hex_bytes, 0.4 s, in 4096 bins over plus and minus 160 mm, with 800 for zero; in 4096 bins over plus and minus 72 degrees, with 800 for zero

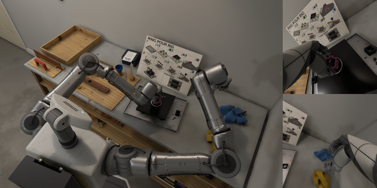R 371 800 688, 0 100 1, 74 -1 67, 46, tips 14 20 134, 25 82 135, 6 82 135, -11 43 71. L 92 1049 830, -1 100 0, -35 0 -94, 42, tips 14 -21 134, 26 -79 135, 7 -80 135, -11 -47 60. Base. Camera 2002, 0 77 64, 100 0 0

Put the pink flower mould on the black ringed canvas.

8008008008008008008F68008008008008008008008008008008008008067F481E8217E580EBC67FA80C800800800800800800800800800800800800800
